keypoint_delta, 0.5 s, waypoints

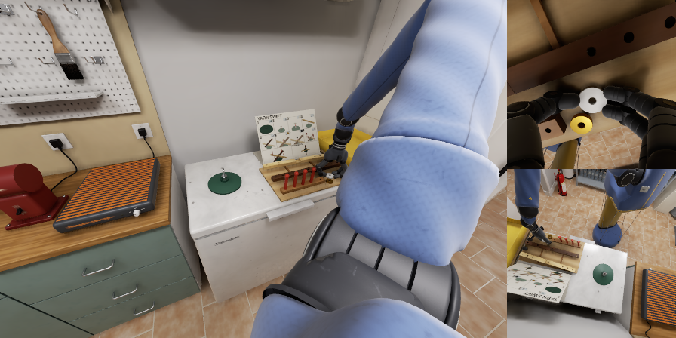R 418 575 741, 0 100 0, 100 0 -6, 32, tips 0 -28 158, 15 26 159, -15 27 159. Base. Head -49 35. Camera 589, 0 58 82, 100 0 0

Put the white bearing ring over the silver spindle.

R499491500515500499486500501t500510496i500491497m500492497
